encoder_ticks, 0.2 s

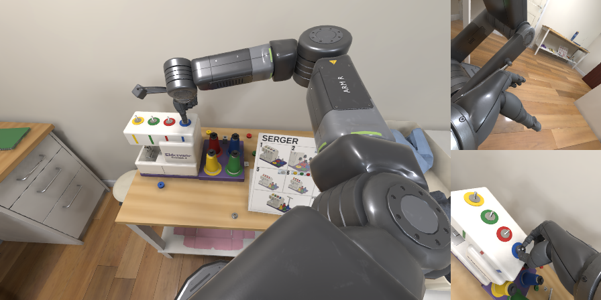R joints 104 46 -107 105 58 -78 87, 534 -235 1019, 0 -3 -100, 93 -38 2, 4, tips 17 33 124, 17 59 125, 7 45 63, -10 43 56, -22 42 51. L joints -2 17 -26 31 41 -94 -107, -82 334 539, -77 44 -47, 51 86 -3, 96, tips 15 12 123, 21 -106 124, 4 -106 125, -13 -107 122, -28 -104 102. Torso joints 331. Base. Head -37 49. Camera 60 -48 1419, 51 -40 -76, -61 -80 1
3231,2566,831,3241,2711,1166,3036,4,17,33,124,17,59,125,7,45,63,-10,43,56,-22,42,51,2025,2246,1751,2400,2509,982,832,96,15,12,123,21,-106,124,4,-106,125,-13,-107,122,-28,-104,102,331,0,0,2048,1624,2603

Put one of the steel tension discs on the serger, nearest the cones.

3224,2565,830,3241,2704,1170,3040,0,18,49,119,19,44,119,7,45,63,-10,43,56,-21,41,52,2025,2246,1751,2400,2509,982,832,96,15,12,123,21,-106,124,4,-106,125,-13,-107,122,-28,-104,102,331,0,0,2048,1624,2603
